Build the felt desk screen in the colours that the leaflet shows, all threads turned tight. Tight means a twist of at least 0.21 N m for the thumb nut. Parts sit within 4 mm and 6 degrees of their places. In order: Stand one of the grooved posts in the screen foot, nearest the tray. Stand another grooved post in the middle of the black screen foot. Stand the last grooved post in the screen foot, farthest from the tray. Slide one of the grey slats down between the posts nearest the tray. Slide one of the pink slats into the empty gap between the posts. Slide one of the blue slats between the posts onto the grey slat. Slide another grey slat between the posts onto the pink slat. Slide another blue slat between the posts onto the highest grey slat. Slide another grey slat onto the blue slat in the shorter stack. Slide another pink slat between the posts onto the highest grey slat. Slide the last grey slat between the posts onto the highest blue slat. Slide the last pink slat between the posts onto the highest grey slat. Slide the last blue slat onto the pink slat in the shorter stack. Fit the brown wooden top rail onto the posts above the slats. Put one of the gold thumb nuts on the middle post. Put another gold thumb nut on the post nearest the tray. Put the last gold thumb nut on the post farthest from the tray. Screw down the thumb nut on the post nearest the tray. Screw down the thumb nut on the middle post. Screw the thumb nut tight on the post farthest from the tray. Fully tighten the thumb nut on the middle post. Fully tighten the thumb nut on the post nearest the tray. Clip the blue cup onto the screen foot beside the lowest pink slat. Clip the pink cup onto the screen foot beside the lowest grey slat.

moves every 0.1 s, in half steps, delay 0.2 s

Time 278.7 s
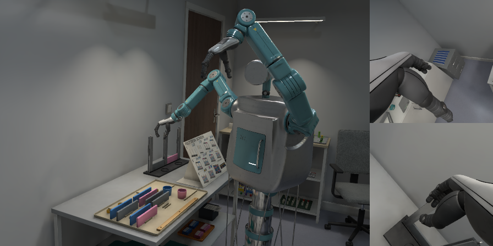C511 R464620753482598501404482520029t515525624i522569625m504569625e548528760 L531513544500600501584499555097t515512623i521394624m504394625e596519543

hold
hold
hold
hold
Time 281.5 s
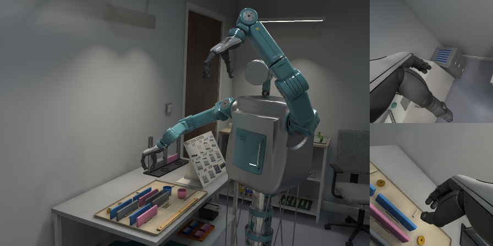C511 R456648665494600501407494537019t515530624i521564625m504564625e507599727 L532513546500600500584500555097t515512623i521394624m504394625e596519543

R495534390499506498500
R497536389499506498500e492524387
R497536389499504496500
R497534391499504496500
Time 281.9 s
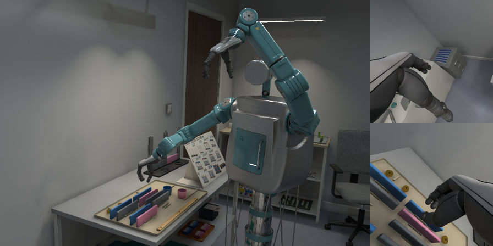C511 R455655641497600501409497541019t515530624i521564625m504564625e505607703 L532513546500600500584500555097t515512623i521394624m504394625e596519543

R498534393499506498500
R499534399497506499500
R500532414497504499500
R499530444
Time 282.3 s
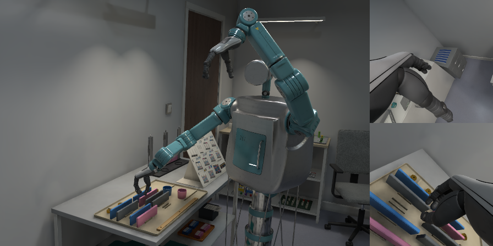C511 R455663619500600500411499545019t515530624i521564625m504564625e507608677 L532513545500600500584500555097t515512623i521394624m504394625e596519543

R500528472
R499520492500500500500
hold
hold
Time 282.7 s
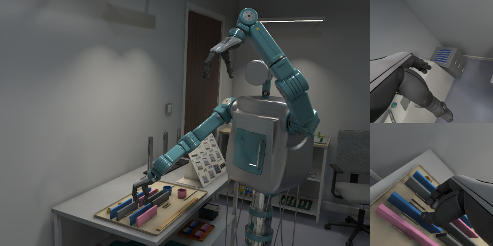C511 R455667613500600500411500545019t516530624i521564625m504564625e511606666 L532513546500600500584500555097t515512623i521394624m504394625e596519543

hold
R501514502
R501526502498502501500
R501534502
R500536500
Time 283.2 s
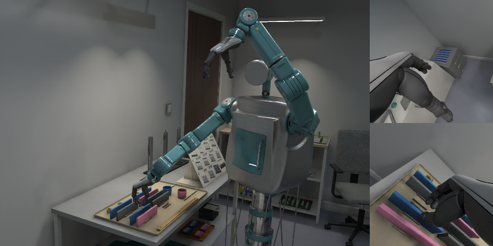C511 R455670613500600500411500546019t516530624i521564625m504564625e511607666 L532513546500600500584500555097t515512623i521394624m504394625e596519543

R500532500
R500526500
R500514500
hold
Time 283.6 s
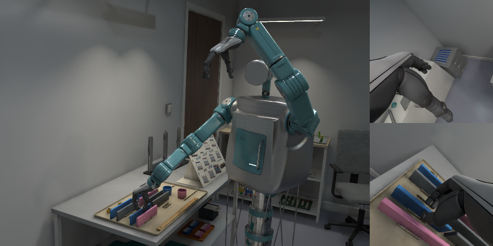C511 R455677613500600500411500546019t516530624i521564625m504564625e514608663 L532513546500600500584500555097t515512623i521394624m504394625e596519543

R500500500
hold
Rt500505500i501496500m500496500
Rt501513497i501492498m500492497
Rt501513497i501492498
Rt502514496i500492497m501492496
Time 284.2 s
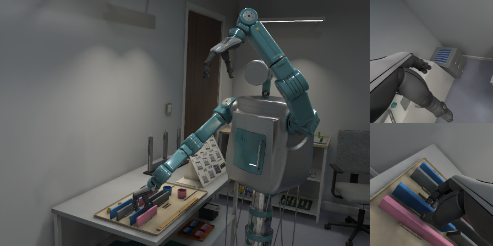C511 R455677613499600499411500546011t516534624i522560625m504561625e514608663 L532513546500600500584500555097t515512623i521394624m504394625e596519543

Rt502514495i499492497m501492496
Rt502515494
hold
hold
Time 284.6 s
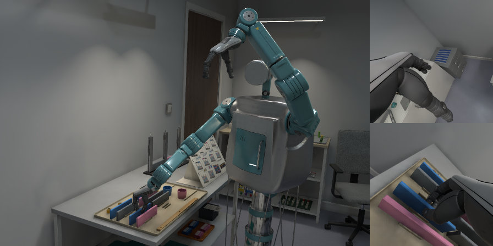C511 R455677613499600499411500546004t516539623i522558624m505558623e514608663 L532513546500600500584500555097t515512623i521394624m504394625e596519543

Rt501514494m500492496
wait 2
R500486500
R500468500
R501444504e477490529
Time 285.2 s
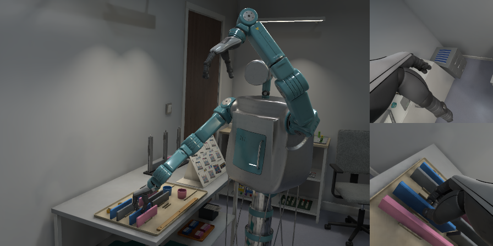C511 R455676613499600499411500546004t516539622i522558624m504557623e514608663 L532513546500600500584500555097t515512623i521394624m504394625e596519543

R505424513
R513412533502500499500
R521412552
R525414563501500497500
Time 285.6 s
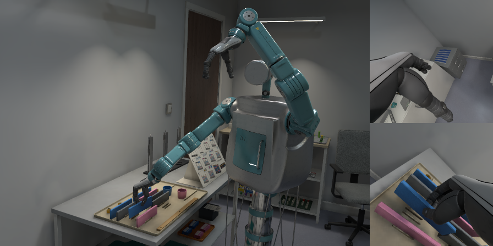C511 R456664615499600499411499546004t517539622i522558624m504557623e508607673 L532513545500600500584500555097t515512623i521394624m504394625e596519543

R526414565
R527416567503500497500e477484567
R526414565e467458567
R524414566502500499500e449412576
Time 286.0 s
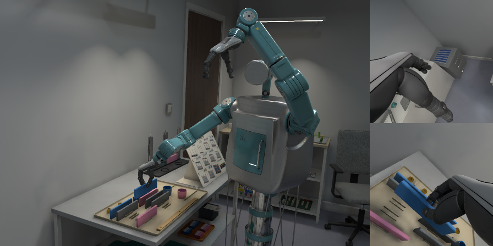C511 R461645628500600500411500546004t517539622i522558624m504557623e503605689 L532513546500600500584500555097t515512623i521394624m504394625e596519543

R524416570e446382582
R520422578503500497500e464386581
R518426583e483404582
R513432587e500424586
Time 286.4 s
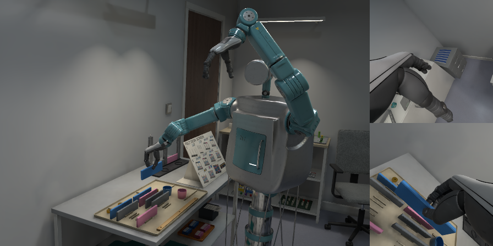C511 R467625645499600501411499545004t517539622i522558624m504557623e494585706 L532513546500600500584500555097t515512623i521394624m504394625e596519543

R508438591e513436587
R504444595503500497500e524442587
R499450600e536454589
R493460602e547464591
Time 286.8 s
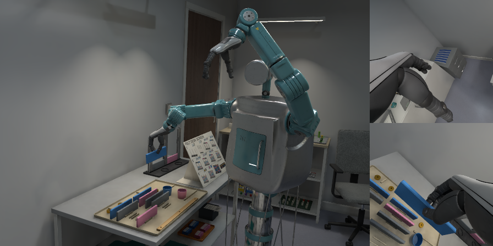C511 R469613662500600502411499545004t517539622i522558624m504557623e496571725 L532513546500600500584500555097t515512623i521394624m504394625e596519543

R490468603
R485476607501500497500
R480482607
R478488608
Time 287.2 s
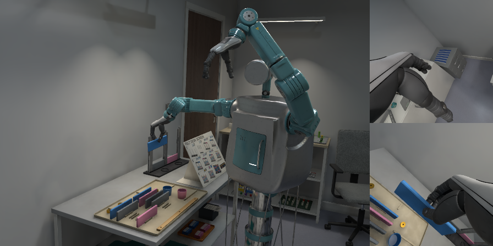C511 R467605684501600503410500545004t517539622i522558624m504557623e508564744 L532513546500600500584500555097t515512623i521394624m504394625e596519543

R476492607
R474494607502500499500
R474494607
R474494607
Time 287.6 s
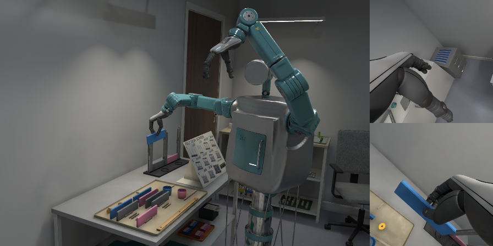C511 R463603707502600503410501545003t517539622i522558624m504557623e524560758 L532513546500600500584500555097t515512623i521394624m504394625e596519543

R475496609
R477496608
R476494607e541494516
R474494607503500501500e530498512
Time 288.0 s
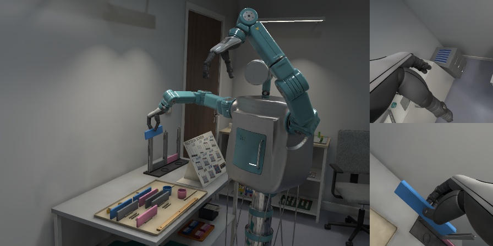C511 R457602733503600504410501544003t517539622i522558624m504557623e536556764 L532513546500600500584500555097t515512623i521394624m504394625e596519543

R474494607e523500508
R477496608e517500506
R480498607502500499500
R493500606
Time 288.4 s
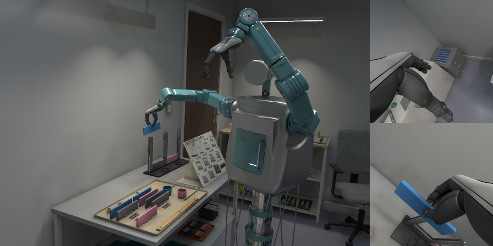C511 R452601753503600504410501544003t517539622i522558624m504557623e541556766 L532513546500600500584500555097t515512623i521394624m504394625e596519543

R508506607502500499500
R528516603504500499500
R540520596
R543524582504498499500
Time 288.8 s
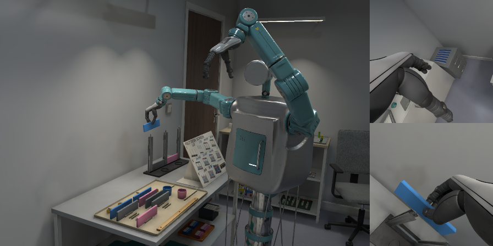C511 R453602779504600506410501544003t517539622i522558624m504557623e546556767 L532513546500600500584500555097t515512623i521394624m504394625e596519543

R536524568
R518526545
R501526523
R495516509
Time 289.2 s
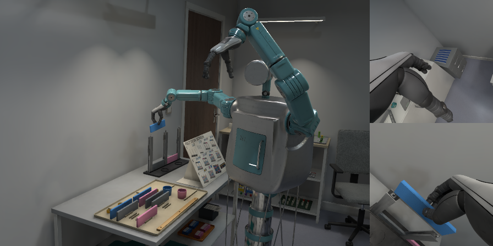C511 R460607793505600507410501544003t517539622i522558624m504557623e551556769 L532513546500600500584500555097t515512623i521394624m504394625e596519543

R498506501
hold
hold
R502504499501500504500e508512503
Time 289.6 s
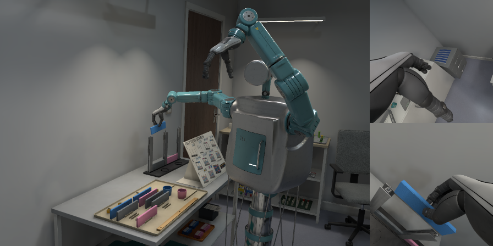C511 R459610794505600507410501543003t517539622i522558624m504557623e550556769 L532513546500600500584500555097t515512623i521394624m504394625e596519543

R502508499500498506500e512508504
R504512499499496509500e517506504
R506516500499496509500
R504520499
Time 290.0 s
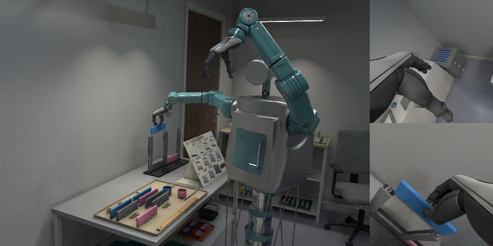C511 R460611794501600508409498542003t517539622i522558624m504557623e553558769 L532513546500600500584500555097t515512623i521394624m504394625e596519543

R500524500499498503500
R497518497
R496512495
R499506496498500501500
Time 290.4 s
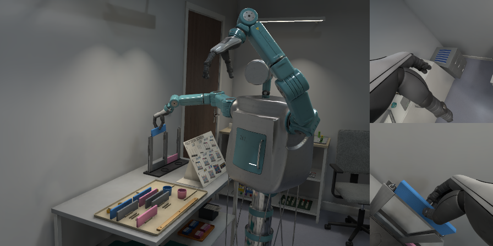C511 R460615794498600507409495541003t517539622i522558624m504557623e554559769 L532513546500600500584500555097t515512623i521394624m504394625e596519543

R499504498496500501500
R501506502495500504500
R501510504493500505500
R504510505491500506500
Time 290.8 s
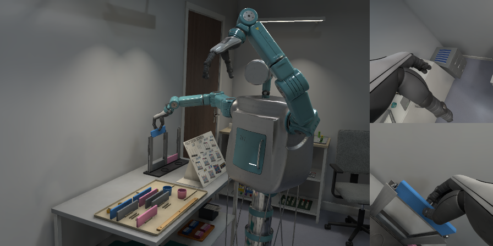C511 R459617793497600505409495541003t517539622i522558624m504557623e554559770 L532513546500600500584500555097t515512623i521394624m504394625e596519543

R503508503493500505500
R503514503494500502500
R501520504
R501516504
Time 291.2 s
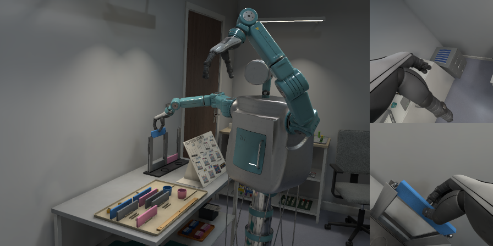C511 R460619794494600500409494541003t517539622i522558624m504557623e555561770 L532513546500600500584500555097t515512623i521394624m504394625e596519543

R500506500
hold
hold
R500512500
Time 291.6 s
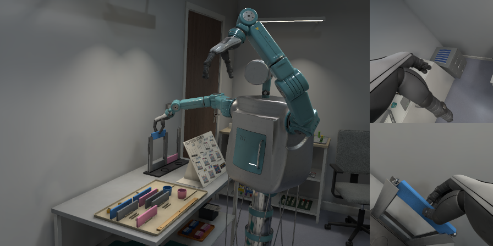C511 R460621794493600499409494541003t517539622i522558624m504557623e555561770 L532513546500600500584500555097t515512623i521394624m504394625e596519543

R500530500
R500554500
R500576500
R501592502
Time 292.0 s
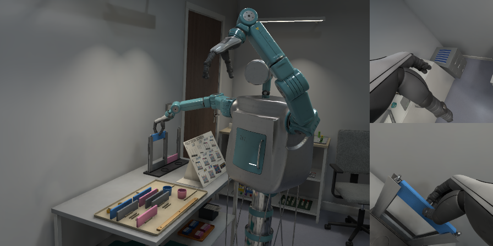C511 R460628794494600499409494541003t517539622i522558624m504557623e554563770 L532513546500600500584500555097t515512623i521394624m504394625e596519543

R500602500e468530491 Le500502500
R500602500e463534489
R500594500
R500574500
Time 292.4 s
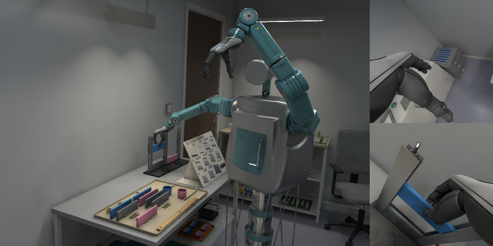C511 R460651794493600499409494541003t517539622i522558624m504557623e547568768 L532513546500600500584500555097t515512623i521394624m504394625e596519543

R501552502
R501534504e495534493
R501526502e516552496
R501518497e514538497
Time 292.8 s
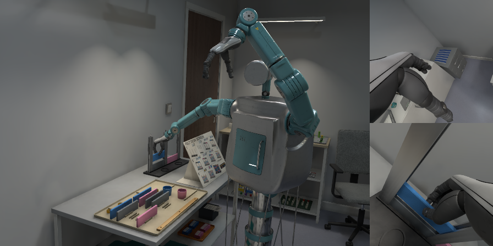C511 R460661795493600499409494541003t517539622i522558624m504557623e542574766 L532513546500600500584500555097t515512623i521394624m504394625e596519543

Re508516499
hold
R500500500
Rt500511496i499494498m500495497
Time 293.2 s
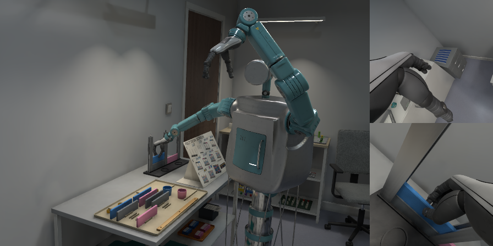C511 R460663794494600499409494541003t517539622i522558624m504557623e544579765 L532513545500600500584500555097t515512623i521394624m504394625e596519543

Rt500504499i500498499m500498499
Rt500499500i500501500m500501500
Rt500499500i500501500m500501500
Rt500498500i500502500m500502500
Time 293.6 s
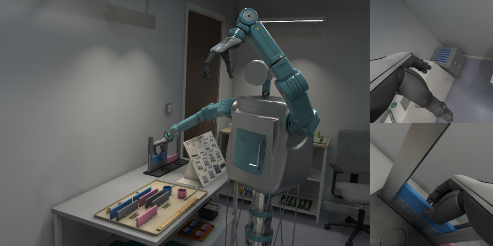C511 R460663794494600499409494541005t517538623i522559624m504557623e544579765 L532513546500600500584500555097t515512623i521394624m504394625e596519543

Rt500498500i500502500m500502500
Rt500493500i500506500m500506500
Rt499490501i500507501m500508502
Rt499491501i500507501m500508502
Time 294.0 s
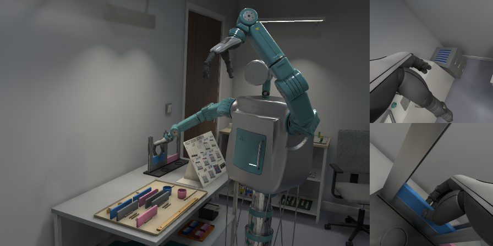C511 R460663794494600499409494541014t517533623i522563624m504562623e544579765 L532513546500600500584500555097t515512623i521394624m504394625e596519543

Rt499494501
Rt499497501m500503501
hold
R500498500t500499500
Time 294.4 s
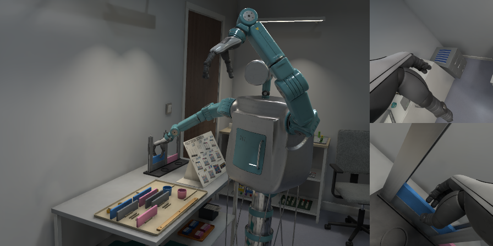C511 R460663794494600499409494541028t515525624i522569625m504569625e544579765 L532513546500600500584500555097t515512623i521394624m504394625e596519543

R500486500
R500470500
R500444500
R500420500
R500402500
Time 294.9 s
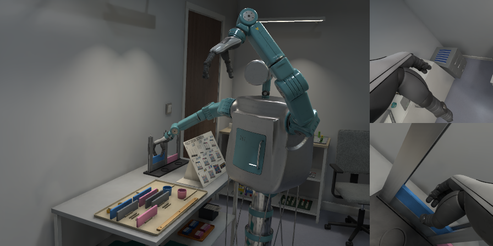C511 R460657794493600499409494541029t515525624i522569625m504569625e546576767 L532513546500600500584500555097t515512623i521394624m504394625e596519543

R500394500
R500390500
R499390498e527480509
R494394485
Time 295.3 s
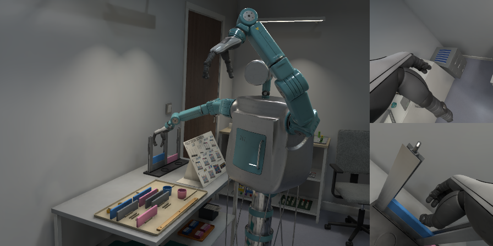C511 R460635794494600499409494541029t515525624i522569625m504569625e553568769 L532513546500600500584500555097t515512623i521394624m504394625e596519543

R487404468
R478430440501502502500
R470458415501502504500
R466480399
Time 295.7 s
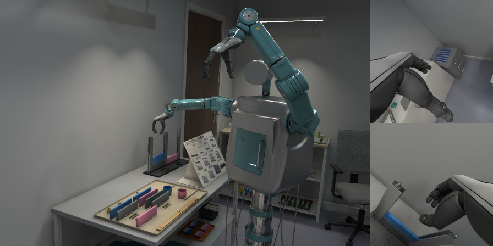C511 R458615788493600500409494542029t515525624i522569625m504569625e556564770 L532513546500600500584500555097t515512623i521394624m504394625e596519543

R470494393501500502500e473500496
R480506392501502502500e474506495
R491516392501502504500
R505530395
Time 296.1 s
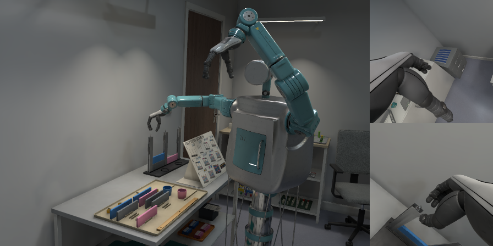C511 R452612765491600501410491542029t515525624i522569625m504569625e550563769 L532513546500600500584500555097t515512623i521394624m504394625e596519543

R512536396501500502500
R519542398
R522542399501500502500
R523544400
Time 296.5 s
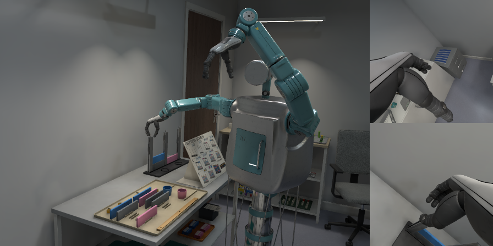C511 R454620743489599502410489543029t515525624i522569625m504569625e545563768 L532513546500600500584500555097t515512623i521394624m504394625e596519543

R523544400503502501500
R523544400
R523544400
R523544400501500502500
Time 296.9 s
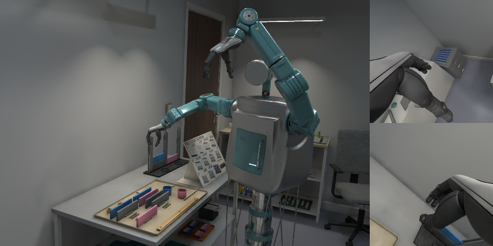C511 R458628724488599504411487543029t515525624i522569625m504569625e533564763 L532513546500600500584500555097t515512623i521394624m504394625e596519543

R523544400
R523546402501502502500
R523546402503502501500e412516419
R523548402503500503500
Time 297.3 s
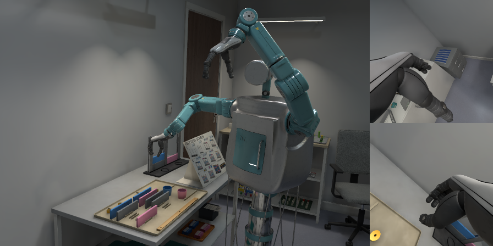C511 R464638701486599505411486544029t515525624i522569625m504569625e515567751 L532513546500600500584500555097t515512623i521394624m504394625e596519543

R522546403
R524550404501502502500
R524550404501502504500
R526552403503502503500
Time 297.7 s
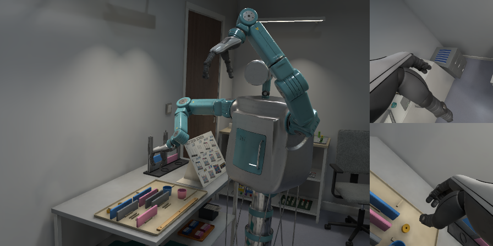C511 R468647683485599507412483544029t515525624i522569625m504569625e499572730 L532513546500600500584500555097t515512623i521394624m504394625e596519543

R526550403503500503500e474546386
R523548411503500503500e486542396
R519544424e497540411
R515540451e503532443
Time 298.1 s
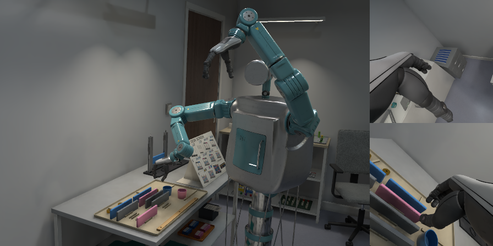C511 R473658662482598509413480544029t515525624i522569625m504569625e493582707 L532513546500600500584500555097t515512623i521394624m504394625e596519543

R506532478e505522470
R500518494
hold
hold
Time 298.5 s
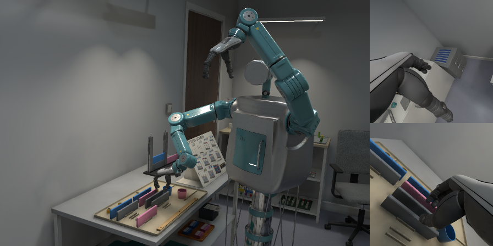C511 R475666653482598510413479544029t515525624i522569625m504569625e494587698 L532513546500600500584500555097t515512623i521394624m504394625e596519543

hold
R501508502501500502500t500504500i499495500m500495500
R501516502
R502522499t500504500i500496500
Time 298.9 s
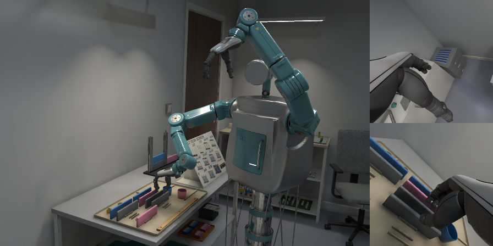C511 R475667653481598510413479544028t515525624i521568625m504568625e494588698 L532513546500600500584500555097t515512623i521394624m504394625e596519543

R499522498498500501500t500501500m500499500
R500524500t500506499i500495499m500498499
R500526500t500499500i500499500m500499500
R500526500t500505499i500496499m500498499
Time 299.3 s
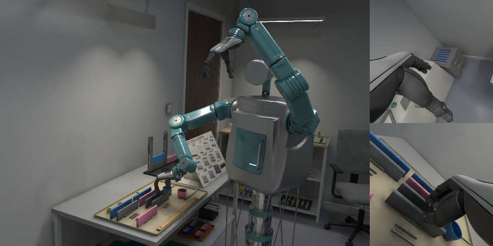C511 R475672653481598509413479544017t516531624i521562625m504564625e495591697 L532513546500600500584500555097t515512623i521394624m504394625e596519543

R500524500t500499501i500502501m500501501
Ri500502500m500501500
R500504500
hold
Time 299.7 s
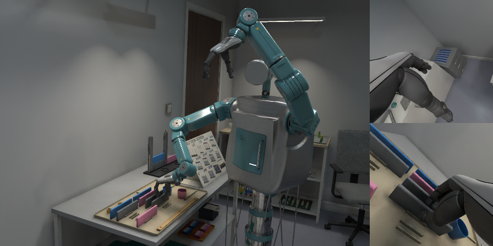C511 R475676653481598509413479544017t516531624i521563625m504564625e496593696 L532513546500600500584500555097t515512623i521394624m504394625e596519543

hold
Rt500506500i500496500m500496500
Rt502515496i500492498m500492497
Rt502515495i500492497
Rt502515494i500492497m500492496
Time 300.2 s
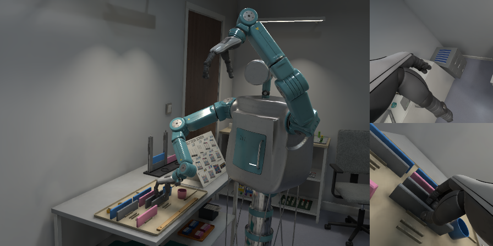C511 R475676653481598509413479544010t516535624i521560625m504561625e496593696 L532513546500600500584500555097t515512623i521394624m504394625e596519543

Rt502515494i500492497m501492496
Rt501516493
Ri500492497
hold
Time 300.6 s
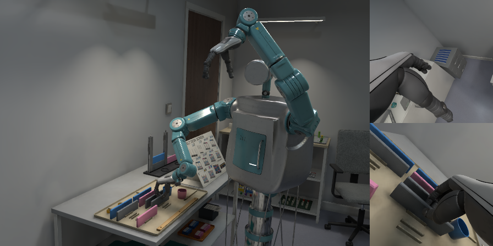C511 R476676653481598509413479544004t517539623i522558624m505558623e496593696 L532513546500600500584500555097t515512623i521394624m504394625e596519543

R500500500
hold
hold
R500488500
R500472500e493482503
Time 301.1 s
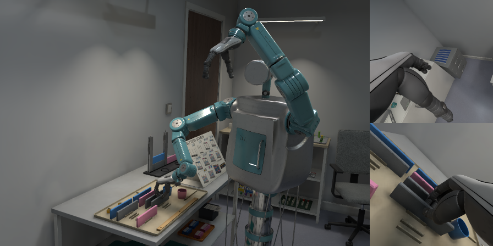C511 R476676653481598509413479544004t517539622i523558624m505558623e496593696 L532513546500600500584500555097t515512623i521394624m504394625e596519543

R500450500e488472509
R500430500e485462517
R500412500e485454521
R500400500e485448523
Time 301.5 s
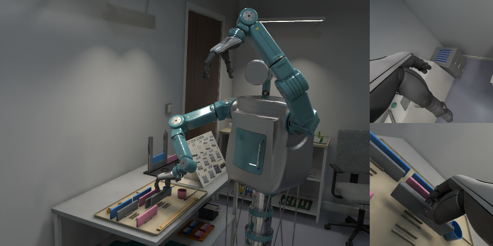C511 R476666653481598509413479544004t517539622i523558624m505558623e494588698 L532513545500600500584500555097t515512623i521394624m504394625e596519543

R500396500e489448522
R500398500e490450519
R500398500e492450518
R500398500e493440514
